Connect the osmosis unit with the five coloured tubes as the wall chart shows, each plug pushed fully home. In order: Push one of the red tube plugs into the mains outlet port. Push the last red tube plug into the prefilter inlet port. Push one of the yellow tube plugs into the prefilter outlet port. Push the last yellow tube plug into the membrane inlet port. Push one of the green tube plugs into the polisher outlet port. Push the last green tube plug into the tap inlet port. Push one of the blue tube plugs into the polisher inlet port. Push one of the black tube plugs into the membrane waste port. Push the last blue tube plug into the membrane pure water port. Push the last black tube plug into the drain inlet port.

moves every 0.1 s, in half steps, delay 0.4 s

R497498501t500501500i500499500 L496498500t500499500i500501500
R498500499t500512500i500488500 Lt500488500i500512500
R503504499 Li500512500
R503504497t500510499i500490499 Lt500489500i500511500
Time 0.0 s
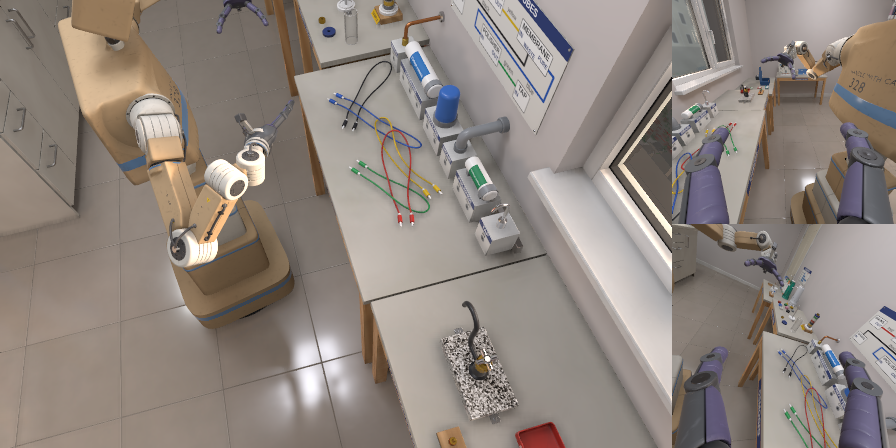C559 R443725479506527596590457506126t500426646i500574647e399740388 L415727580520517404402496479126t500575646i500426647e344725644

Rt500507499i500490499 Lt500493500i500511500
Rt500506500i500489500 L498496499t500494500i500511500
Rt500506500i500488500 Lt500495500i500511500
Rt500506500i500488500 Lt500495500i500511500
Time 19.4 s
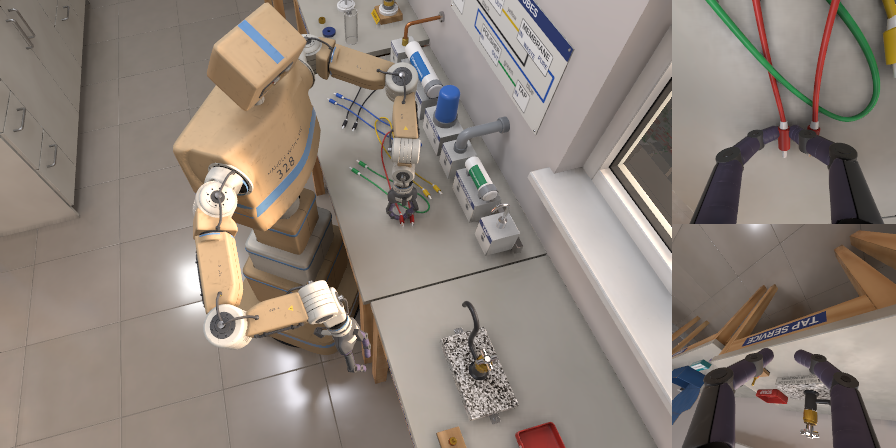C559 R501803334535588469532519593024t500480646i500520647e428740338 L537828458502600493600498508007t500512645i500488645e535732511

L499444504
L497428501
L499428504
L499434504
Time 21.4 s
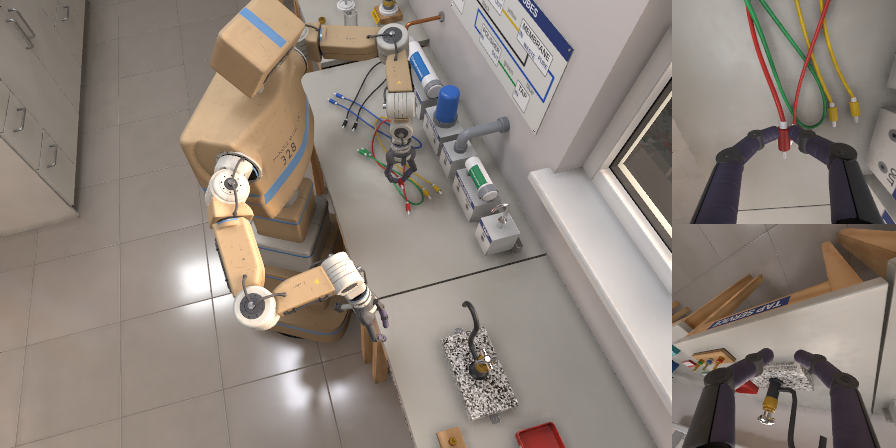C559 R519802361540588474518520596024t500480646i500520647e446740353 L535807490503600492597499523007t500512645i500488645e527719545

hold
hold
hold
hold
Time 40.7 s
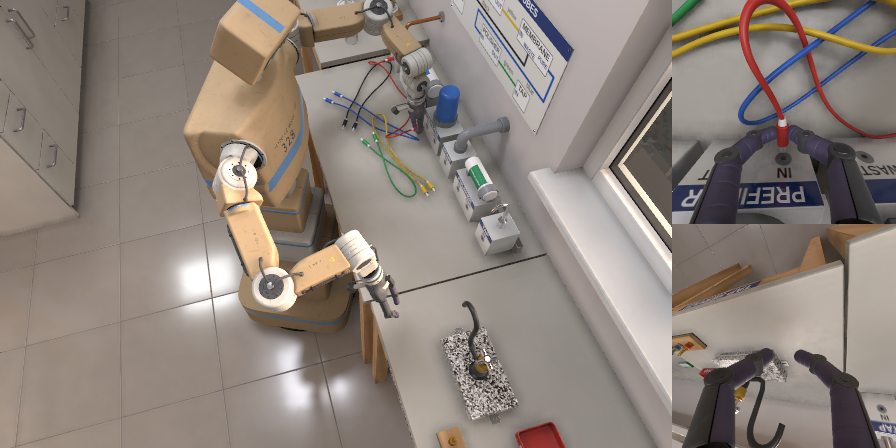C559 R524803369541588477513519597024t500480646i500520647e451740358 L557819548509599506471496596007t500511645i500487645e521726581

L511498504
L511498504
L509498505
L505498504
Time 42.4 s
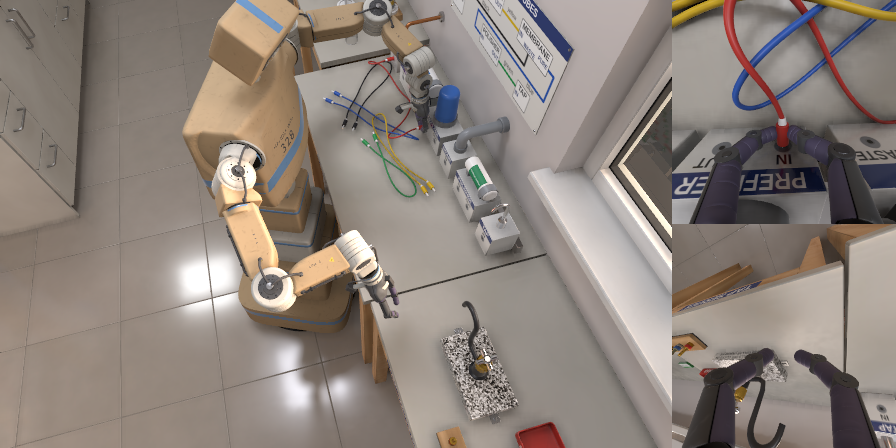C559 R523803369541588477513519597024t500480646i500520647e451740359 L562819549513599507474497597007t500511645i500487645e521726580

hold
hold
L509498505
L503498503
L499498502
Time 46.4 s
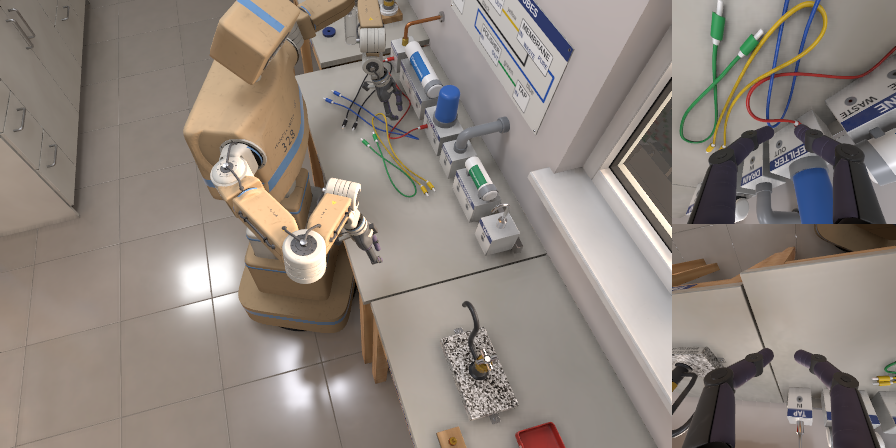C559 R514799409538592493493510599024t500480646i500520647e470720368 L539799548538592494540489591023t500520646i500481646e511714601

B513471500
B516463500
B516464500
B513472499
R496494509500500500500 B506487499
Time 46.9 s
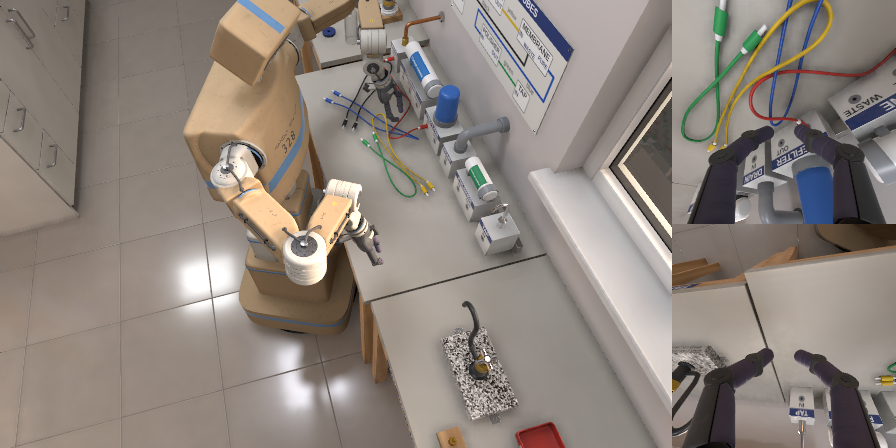C559 R516798404538592493493511599024t500480646i500520647e472720361 L541799543538592494540490591023t500520646i500481646e513714594

hold
hold
R497496501
hold
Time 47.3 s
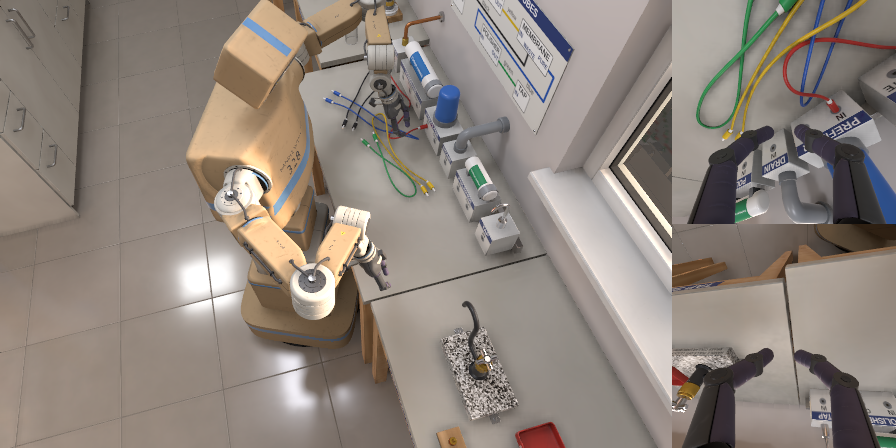C559 R519800389538592494494509599024t500480646i500520647e475720349 L544799528538592495541489591023t500520646i500481646e516714582

hold
hold
hold
L505502487500502500500
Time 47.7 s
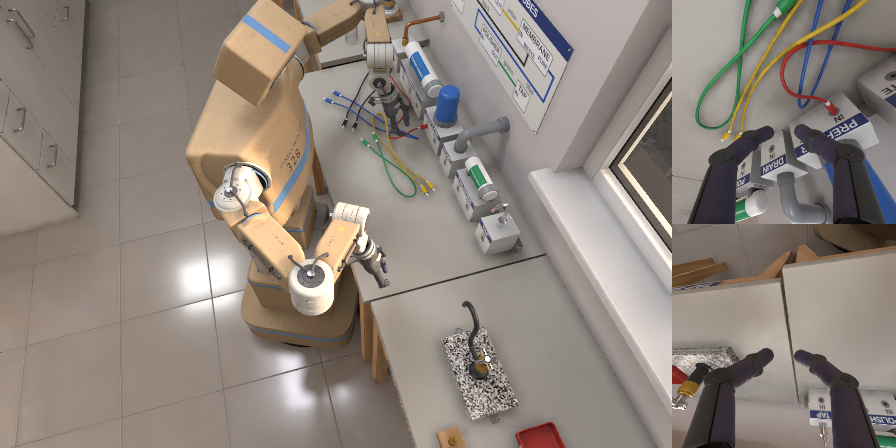C559 R519799390538592493494510599024t500480646i500520647e474720349 L544799529538592494541489591023t500520646i500481646e516714582

L516508470502508501500
L527516452507520505500
L536522434510534508500
L543532420511544515500
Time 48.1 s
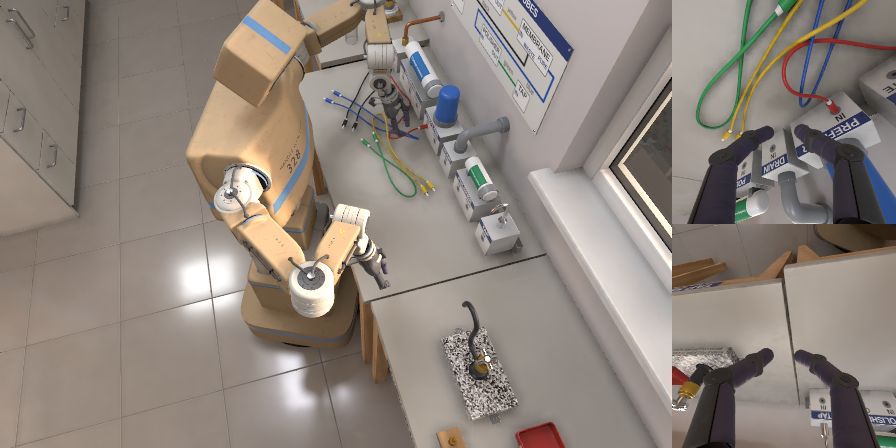C559 R519799390538592493494510599024t500480646i500520647e474720349 L544800528538592494541489590023t500520646i500481646e517715581

L551542412512550520500
L549546418510550523500
L540548430509546527500
L529544447506536524500
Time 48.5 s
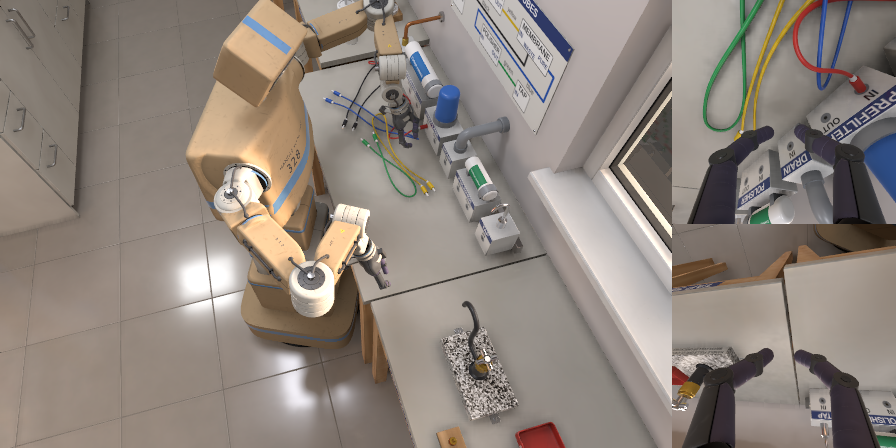C559 R519799390538592493494510599024t500480646i500520647e474720349 L552805515529595493561487578023t500520646i500481646e523717568

L521534461502524516500
L515520478500512506500
L506510490
L501504498
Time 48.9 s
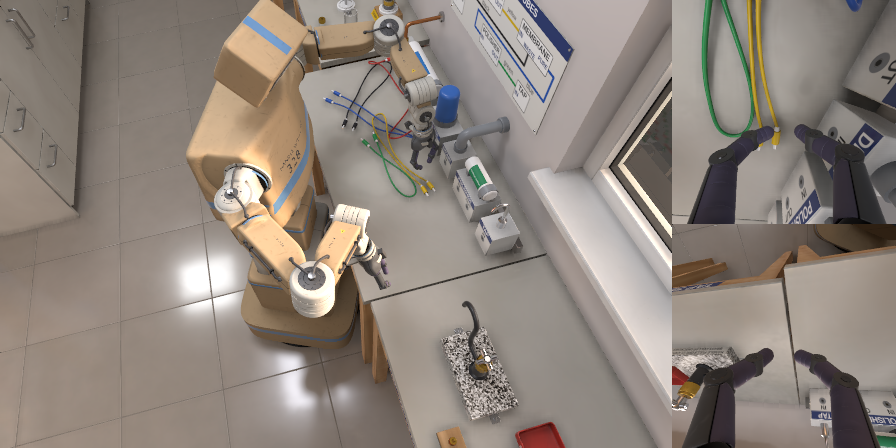C559 R519799390538592493494510599024t500480646i500520647e474720349 L560816499508599494585496553023t500520646i500481646e528724545

hold
hold
hold
hold
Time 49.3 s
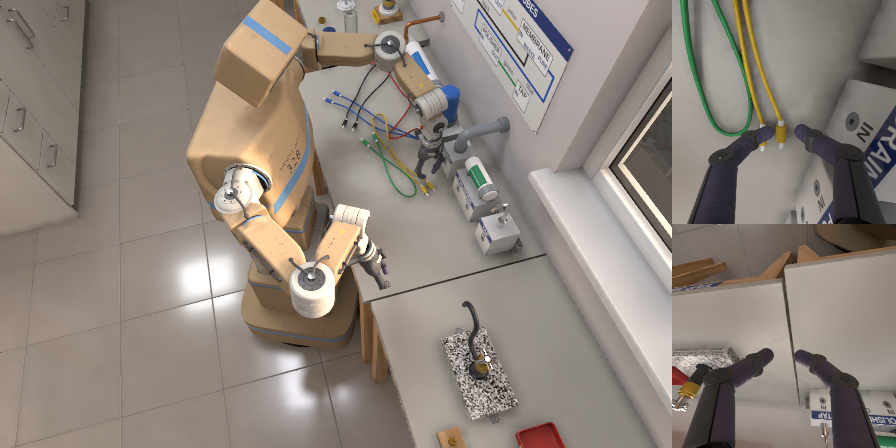C559 R519799390538592493494510599024t500480646i500520647e474720349 L563820495505600493588499548023t500520646i500481646e527726538

L503508493502506501500
L508522484502510501500
L508532486
L502536494500504500500
L497526501
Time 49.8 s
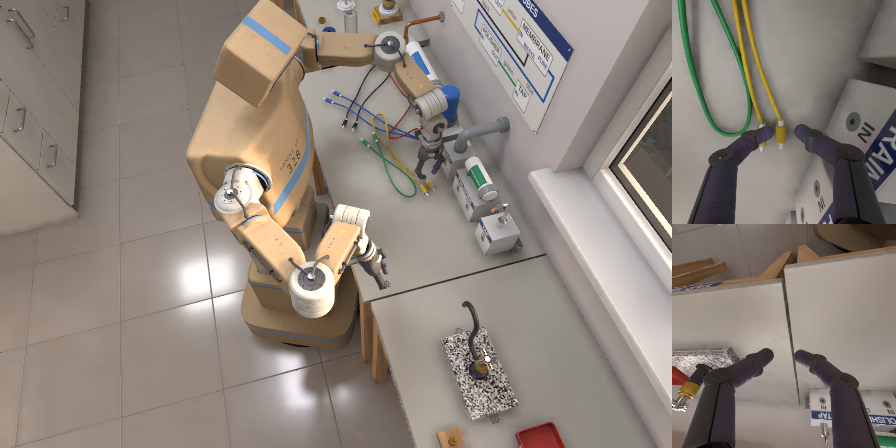C559 R519799390538592493494510599024t500480646i500520647e474720349 L563820495505600493588499548023t500520646i500481646e527726538

L497512501
L497506503t500496500i500504500
hold
hold
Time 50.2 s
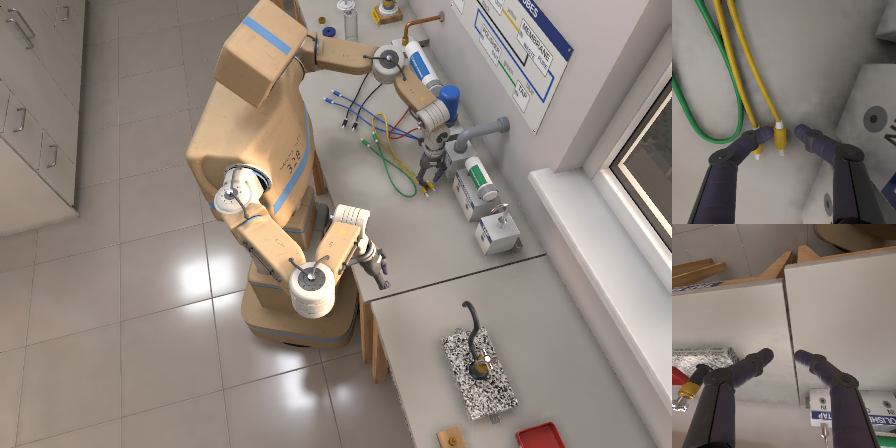C559 R519799390538592493494510599024t500480646i500520647e474720349 L564827492503600494590499543023t500520646i500481646e526732530

Lt500496500i500503500
L495506502t500496501i500503501
Li500503501
Lt500495500i500504501
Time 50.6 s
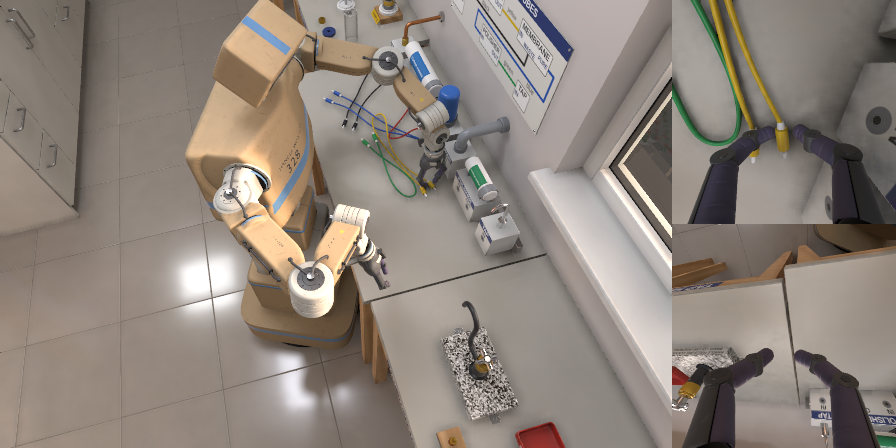C559 R519799390538592493494510599024t500480646i500520647e474720349 L565827492504600494590499543018t500518646i500483646e526732530

Lt500494499i500505500
Lt500496500i500501500
Lt500486494i500519491
Lt500473485i500537477
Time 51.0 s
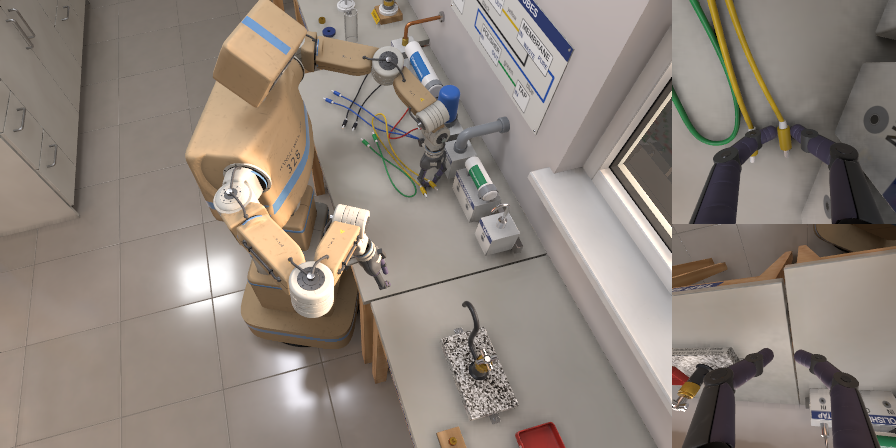C559 R519799390538592493494510599024t500480646i500520647e474720349 L565827492505600494590498543013t500515647i500485647e526732530

Lt500465476i500548462
Li500547463
Lt500468478i500547464
Lt500468479i500546465
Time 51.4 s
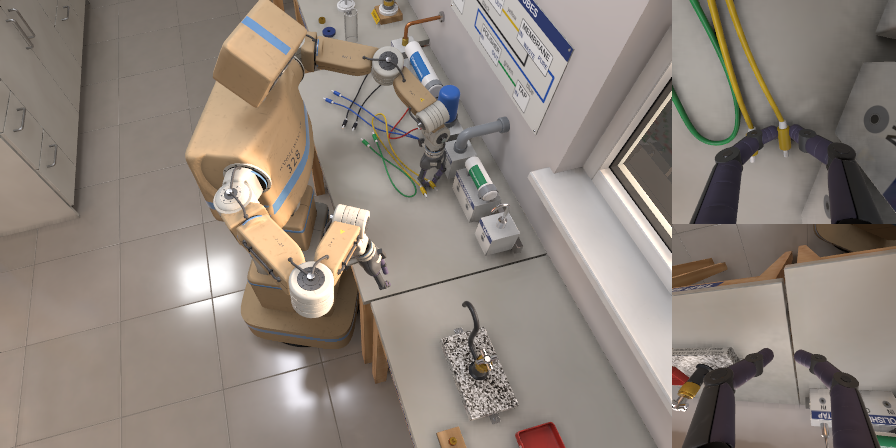C559 R519799390538592493494510599024t500480646i500520647e474720349 L565827492504600494590498543008t500512646i500487646e526732530

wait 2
L490490505
L486472510500496500500
L485448518498480493500i500547464e510460547
L475432525496462488500
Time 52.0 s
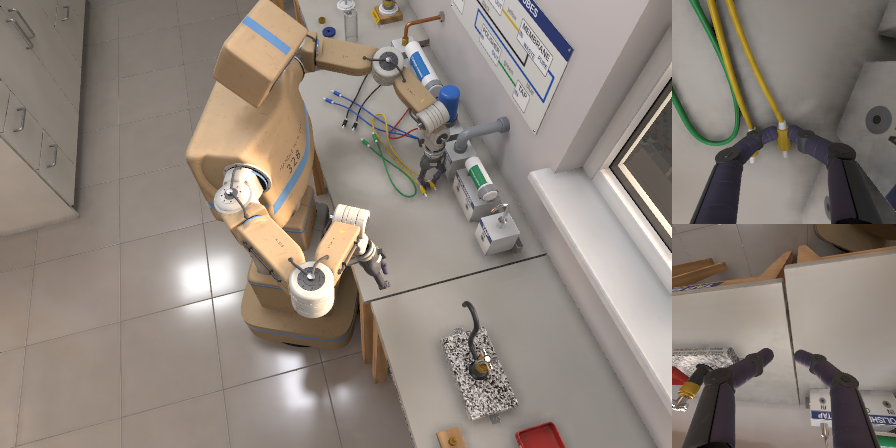C559 R519799390538592493494510599024t500480646i500520647e474720349 L565828492504600494590499543007t500511645i500487645e526733530

L469428537492448486500
L464436548490438488500
L459456563490432492500
L457478573490432498500
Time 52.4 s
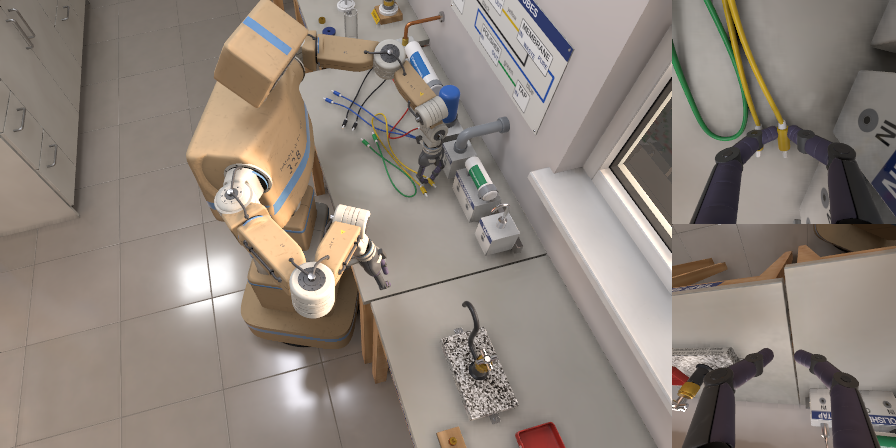C559 R519799390538592494494510599024t500480646i500520647e474720349 L562820494508599494585496552007t500511645i500487645e528725541

L460494583492430505500
L469504582495432513500e486496554
L484518580500432517500e490490531
L505528570503436520500
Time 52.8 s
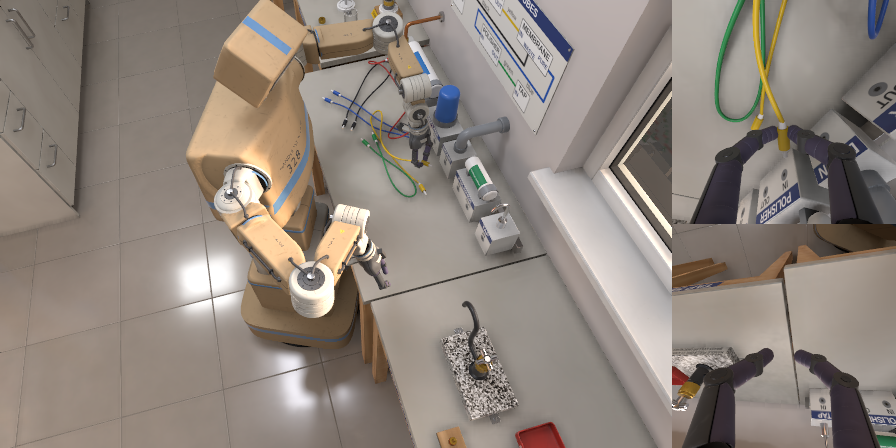C559 R519799390538592493494510599024t500480646i500520647e474720349 L556810504519598493558494581007t500511645i500487645e527722555

L526536549504446519500
L539536526502458516500
L536524512503476508500
L525508507
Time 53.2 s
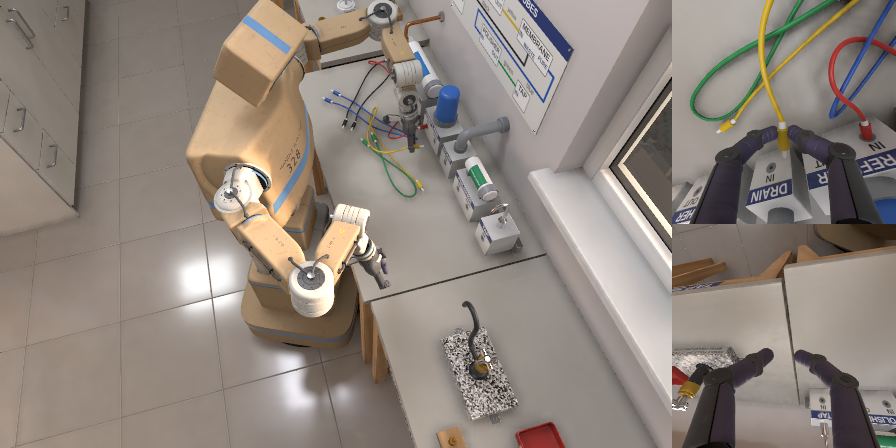C559 R519799390538592493494510599024t500480646i500520647e474720349 L551812523513599499505500600007t500511645i500487645e523722569

L513500505
L507498503
L502498501
hold
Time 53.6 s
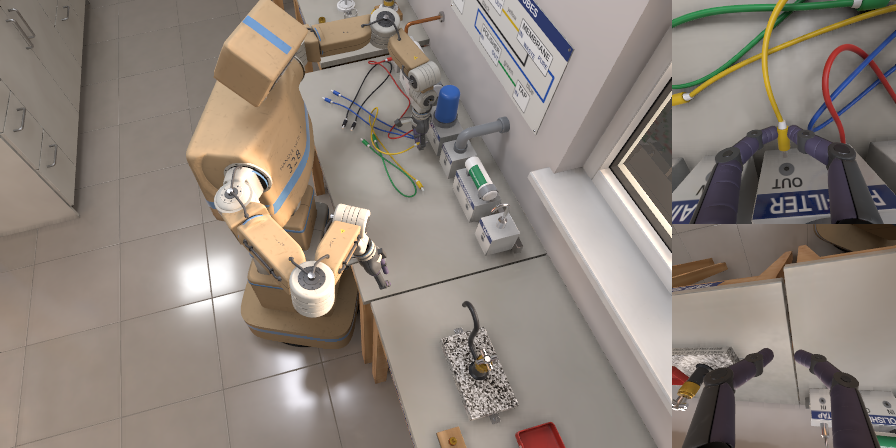C559 R519799390538592493494510599024t500480646i500520647e474720349 L558818529503600504479497598007t500511645i500487645e525726563

hold
hold
hold
L504496501499500502500
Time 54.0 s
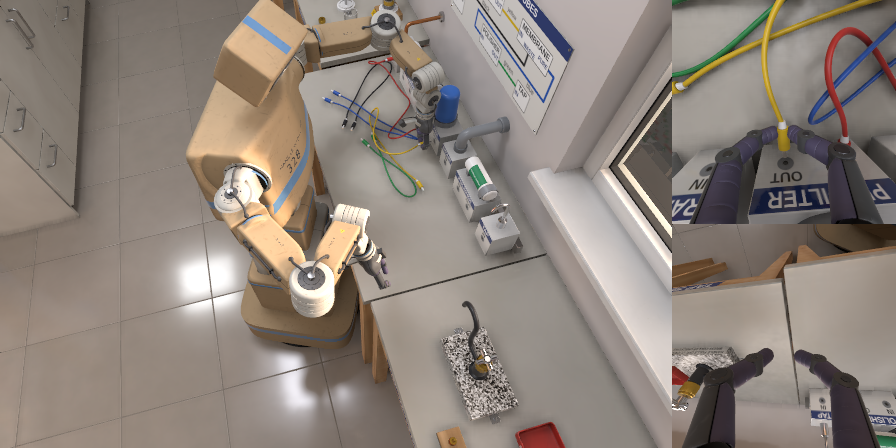C559 R519799390538592493494510599024t500480646i500520647e474720349 L560819529503600504479497598007t500511645i500487645e525726562

L511496504499500504500
L513498505
L511498504
L507498503
L506496502
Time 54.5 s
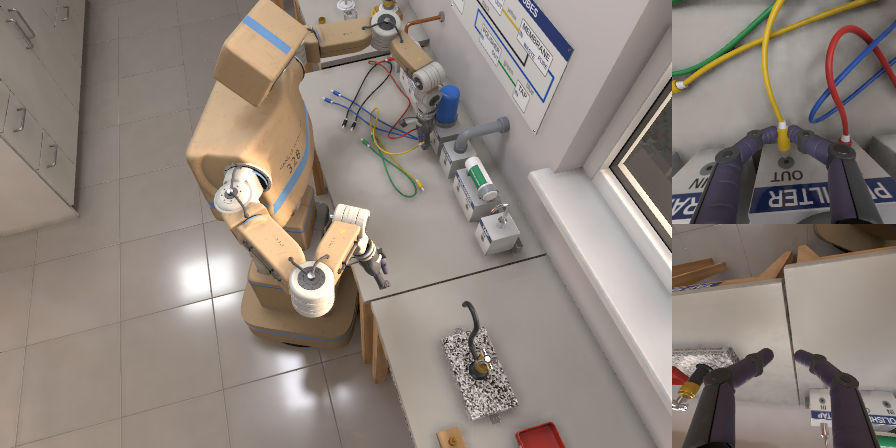C559 R519799390538592493494510599024t500480646i500520647e474720349 L561818529502600503479497598007t500511645i500487645e526726561

hold
hold
L499498502
Lt500469480i500547463
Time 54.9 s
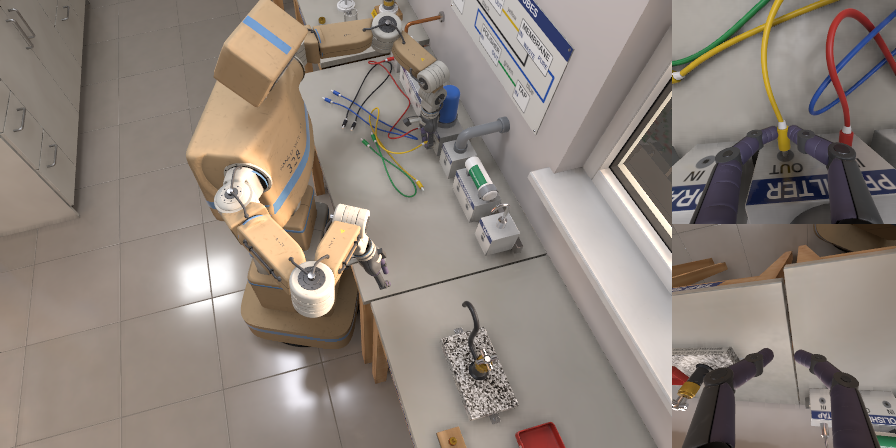C559 R519799390538592493494510599024t500480646i500520647e474720349 L564819530501600503479497598007t500511645i500487645e526726560

L501498503
L505498504
L511498504501502498500
L515496506
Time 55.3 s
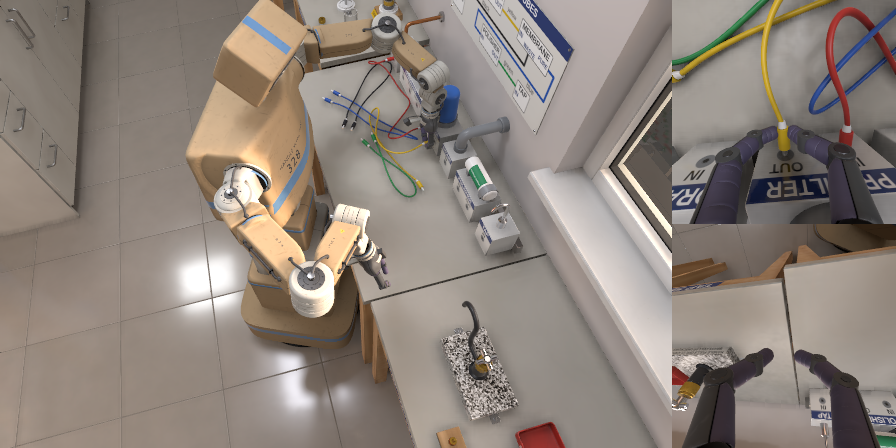C559 R519799390538592493494510599024t500480646i500520647e474720349 L564819530501600503479497598007t500511645i500487645e526726559

L517496506
L519496507
L521496506
L523496507t500468478i500546464
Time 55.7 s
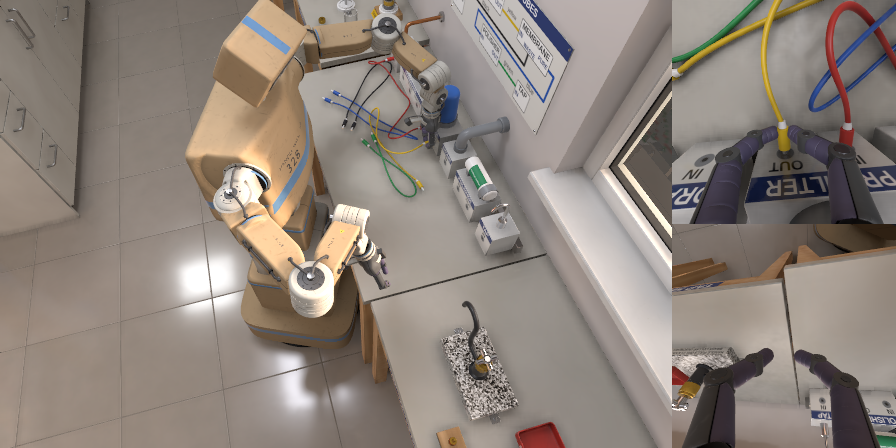C559 R519799390538592493494510599024t500480646i500520647e474720349 L565819530501600504480497598007t500511645i500487645e526726558

L519496507
hold
hold
L509496504
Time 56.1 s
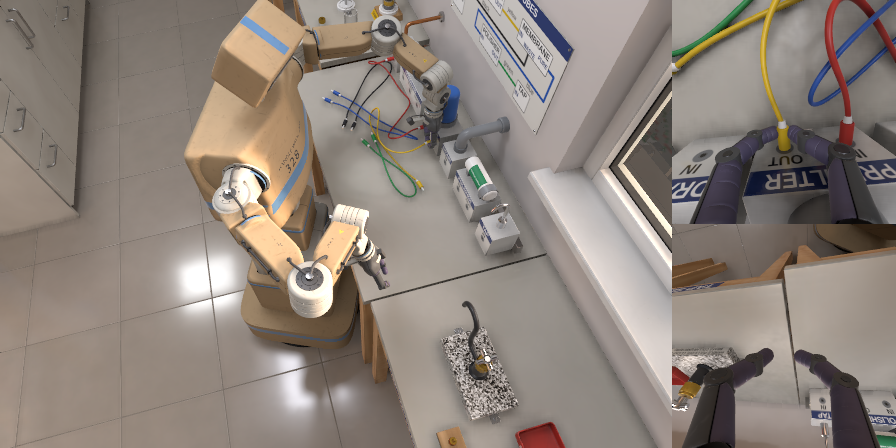C559 R518799390538592493494510599024t500480646i500520647e474720349 L567819531500600504481497598007t500511645i500487645e527727556

L504496501
L497498501
L494498500
L492498499
hold
